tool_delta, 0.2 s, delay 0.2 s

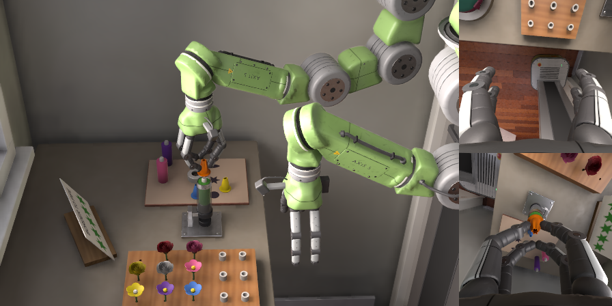R -61 977 1261, 0 100 0, -91 0 -41, 12, tips 18 -14 146, 18 14 146, -18 6 143, -18 -7 143. L 142 962 1010, 0 100 0, -8 0 100, 126, tips 18 74 147, 18 -74 147, -18 -74 147, -18 74 147. Base. Camera 1168, 0 60 80, 100 0 0

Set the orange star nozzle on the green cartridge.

R500500502500500500488t500510496i500485494m500495498r500505498 L500500500 B500500500
